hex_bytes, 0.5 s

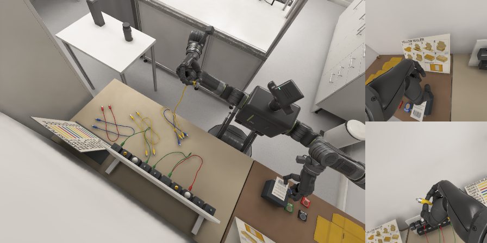R 92 520 408, 36 36 -86, -86 -24 -46, 1, tips 17 35 106, 18 57 108, 6 45 63, -10 43 56, -22 42 51. L 540 785 69, -28 96 -1, -5 0 100, 12, tips 17 -28 106, 17 -66 108, 7 -43 74, -10 -40 66, -22 -39 59. Base. Camera 1105, 8 89 44, 100 -9 0

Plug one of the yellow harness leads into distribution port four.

800800800800800800FFF800800800800800800800800800800800800800800800800800800800800800DF1800800800800800800800800800800800800800800800800800800
